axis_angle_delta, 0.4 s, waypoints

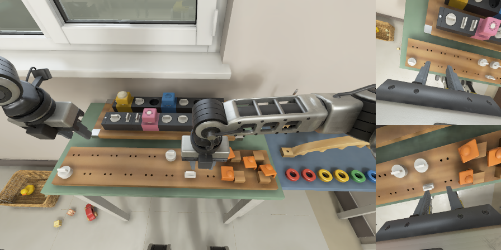R 318 -34 98, 1 -1 -100, 0 -100 1, 40. L 353 299 192, 22 0 -98, 0 -100 0, 40. Base. Head 2 52. Camera 116 2 540, 62 2 -78, 3 -100 0

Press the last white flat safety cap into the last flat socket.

right position: -0.3 3.3 -2.1; rotation: 0.69 0.73 0.00 0.7
left position: -6.6 7.3 1.1; rotation: 0.12 -0.99 0.02 1.7
base: 0.0 0.0 0.0
